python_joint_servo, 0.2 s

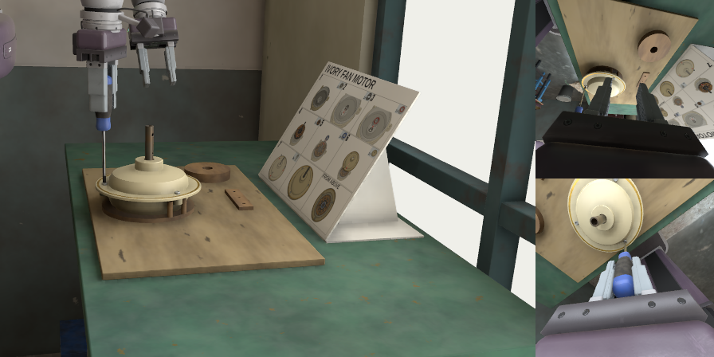R joints -40 12 39 111 0 18 -112, 289 6 1021, 0 0 -100, -46 -89 0, 27. L joints 23 4 73 65 35 50 -139, 418 233 1029, 8 -44 -89, 100 0 9, 42. Torso joints 838. Base. Camera 199 -1208 1238, 29 92 -27, 96 -29 6
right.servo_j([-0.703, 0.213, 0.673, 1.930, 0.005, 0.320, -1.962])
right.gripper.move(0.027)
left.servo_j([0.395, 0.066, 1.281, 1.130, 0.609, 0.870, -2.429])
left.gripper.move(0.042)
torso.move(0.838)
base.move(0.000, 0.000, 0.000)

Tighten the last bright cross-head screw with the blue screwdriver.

right.servo_j([-0.699, 0.219, 0.672, 1.929, 0.006, 0.315, -1.464])
right.gripper.move(0.000)
left.servo_j([0.395, 0.067, 1.280, 1.129, 0.608, 0.871, -2.428])
